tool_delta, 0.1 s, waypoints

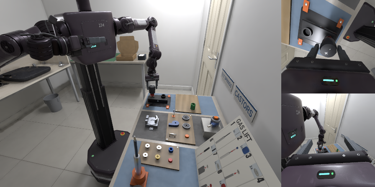R -204 89 632, 67 7 74, 73 -23 -64, 110. L 64 536 1034, 0 100 0, -100 0 -8, 63. Base. Camera 658, -3 49 87, 100 6 0

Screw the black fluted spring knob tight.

R500500500500500500500 L500500500500501446500 B500500500
